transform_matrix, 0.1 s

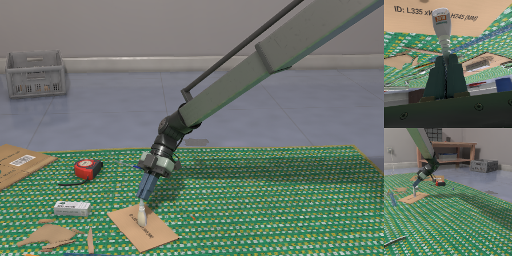R 640 636 107, -52 44 -73, -65 -76 0, 7. Camera -558 672 806, 92 -14 -38, -14 -99 2
matrix: 0.558 -0.649 -0.518 0.640 -0.478 -0.761 0.439 0.636 -0.679 0.002 -0.734 0.107; gripper: 0.007

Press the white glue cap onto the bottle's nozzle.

matrix: 0.558 -0.649 -0.517 0.640 -0.478 -0.761 0.439 0.636 -0.679 0.002 -0.734 0.104; gripper: 0.004
